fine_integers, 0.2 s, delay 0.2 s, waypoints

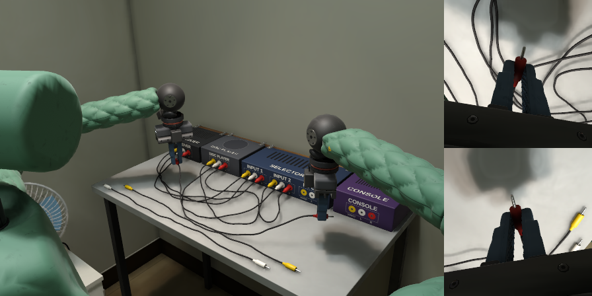R 730 -4 876, -1 -1 -100, -74 -67 1, 11. L 652 512 876, 0 0 -100, 93 -36 0, 11. Base. Camera 17 -521 1431, 57 72 -40, 77 -64 -5
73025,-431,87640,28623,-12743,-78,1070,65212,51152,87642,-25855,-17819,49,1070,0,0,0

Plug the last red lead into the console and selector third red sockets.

77337,-1217,87989,29878,-9510,47,0,70849,42258,87937,-27754,-14686,-78,0,23,10,-4
